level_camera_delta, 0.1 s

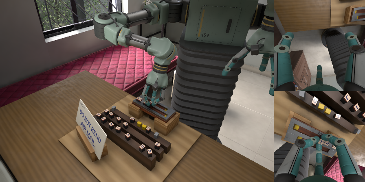R 70 536 670, -17 97 -15, -74 -2 68, 11, tips 0 -8 146, 15 6 148, -15 7 148. L 368 314 527, 0 100 0, -95 0 30, 142, tips 0 82 147, 71 -41 147, -71 -41 147. Base. Camera 659, 0 58 82, 100 0 0

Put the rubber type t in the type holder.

R500504502500500500489t500500500i493499497m507499498 L500500500500500500500
